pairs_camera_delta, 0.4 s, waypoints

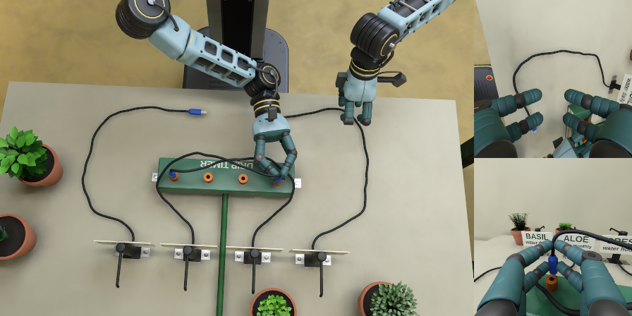R 91 33 975, 15 95 -26, -99 15 -4, 0, tips 19 -7 131, 19 9 132, -19 12 130, -19 -12 130. L 255 -97 1011, -1 59 81, -4 80 -59, 26, tips 18 21 109, 19 -21 109, -19 -21 109, -19 21 109. Camera 1058, 0 -28 -96

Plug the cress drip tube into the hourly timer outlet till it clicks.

R: position x=+3 y=-3 z=+1 rotation rx=-0.2 ry=+0.0 rz=+0.0 grip=-1 thumb thumb_x=+0 thumb_y=+34 thumb_z=-26 index index_x=+0 index_y=-48 index_z=-46 middle middle_x=+0 middle_y=-45 middle_z=-39 ring ring_x=+0 ring_y=+44 ring_z=-39 | L: position x=+0 y=+0 z=+0 grip=+1 thumb thumb_x=+0 thumb_y=+0 thumb_z=+0 index index_x=+0 index_y=-1 index_z=-1 middle middle_x=+0 middle_y=+0 middle_z=+0 ring ring_x=+0 ring_y=-1 ring_z=+0
